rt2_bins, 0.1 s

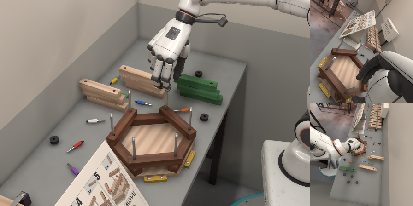R 522 -130 196, 6 -2 -100, 48 88 1, 45, tips 21 33 176, 33 99 178, 9 99 178, -14 57 92, -31 56 84. Base. Camera 424 879 969, 11 -75 -65, -99 -15 0

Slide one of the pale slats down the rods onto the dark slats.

0 139 113 131 128 130 136 170 128 128 128 128 128 128 128 128 128 128 128 128 128 128 128 128 128 128
